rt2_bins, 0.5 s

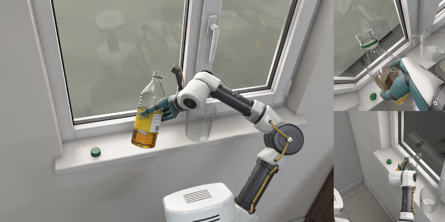R 444 -372 166, 78 37 -51, 9 -87 -49, 76, tips 15 6 124, 20 97 126, 4 97 125, -13 93 121, -28 94 107. Camera 37 360 771, 34 -74 -58, -89 -45 5

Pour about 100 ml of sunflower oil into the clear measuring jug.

0 95 127 133 190 136 92 92 128 128 128 128 128 128 128 128 128 128 128 128 128 128 128
